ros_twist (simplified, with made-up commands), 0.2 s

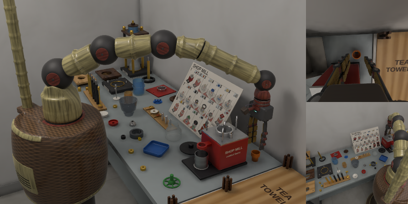R 547 -640 96, 0 0 -100, -35 -94 0, 51. Camera -686 -1222 907, 65 62 -43, 69 -73 -2

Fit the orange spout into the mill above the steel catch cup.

twist: {linear: {x: 0.009, y: 0.001, z: -0.060}, angular: {x: 0.00, y: 0.00, z: 0.00}}
gripper: {position: 0.051}
